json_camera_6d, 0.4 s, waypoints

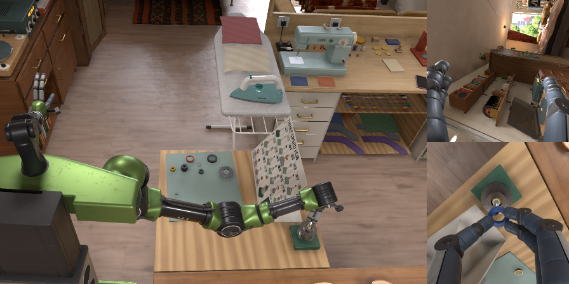R 401 294 1532, -7 70 71, -48 60 -64, 13, tips 0 -14 145, 12 16 146, -12 16 146. L -695 -230 1599, 5 -90 43, -6 43 90, 126, tips 0 75 145, 12 -74 147, -12 -74 147. Base. Camera 2203, 7 -70 -71
{"right": {"position": [0.401, 0.294, 1.532], "rotation": [0.875, 0.389, -0.289, -0.479, 0.603, -0.638], "gripper": 0.013, "thumb": [0.000, -0.014, 0.145], "index": [0.012, 0.016, 0.146], "middle": [-0.012, 0.016, 0.146]}, "left": {"position": [-0.695, -0.230, 1.599], "rotation": [0.997, 0.067, 0.030, -0.056, 0.432, 0.900], "gripper": 0.126, "thumb": [0.000, 0.075, 0.145], "index": [0.012, -0.074, 0.147], "middle": [-0.012, -0.074, 0.147]}, "base": [0.000, 0.000, 0.000]}

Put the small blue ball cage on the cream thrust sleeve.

{"right": {"position": [0.404, 0.296, 1.537], "rotation": [0.874, 0.384, -0.297, -0.481, 0.605, -0.634], "gripper": 0.000, "thumb": [0.000, -0.012, 0.144], "index": [0.012, 0.014, 0.146], "middle": [-0.012, 0.015, 0.146]}, "left": {"position": [-0.695, -0.230, 1.598], "rotation": [0.997, 0.065, 0.029, -0.054, 0.432, 0.900], "gripper": 0.126, "thumb": [0.000, 0.075, 0.145], "index": [0.012, -0.074, 0.147], "middle": [-0.012, -0.074, 0.147]}, "base": [0.000, 0.000, 0.001]}
